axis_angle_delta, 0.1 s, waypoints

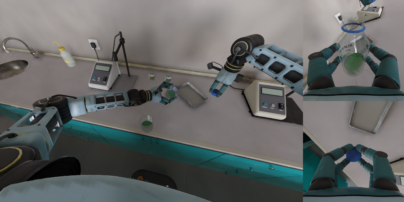R 555 -220 188, 0 0 -100, 88 -48 0, 4, tips 20 -8 129, 19 12 130, -19 15 130, -19 -15 130. L 559 -5 126, 54 -81 -21, -79 -41 -45, 59, tips 19 36 131, 19 -38 131, -19 -38 131, -19 38 131. Camera 129 16 579, 60 13 -79, 22 -98 0

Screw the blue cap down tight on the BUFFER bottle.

right position: 0.0 0.0 0.0; rotation: -0.16 -0.20 -0.97 0.6; gripper: 0.0; thumb: -0.2 1.8 -1.0; index: 0.0 -2.8 -1.7; middle: 0.0 -3.2 -1.8; ring: 0.0 3.2 -1.8
left position: 3.0 -7.3 0.0; rotation: -0.40 0.91 0.08 12.8; gripper: 4.4; thumb: 0.0 -2.6 -0.6; index: 0.0 4.0 -1.2; middle: 0.0 3.9 -1.2; ring: 0.0 -3.9 -1.2
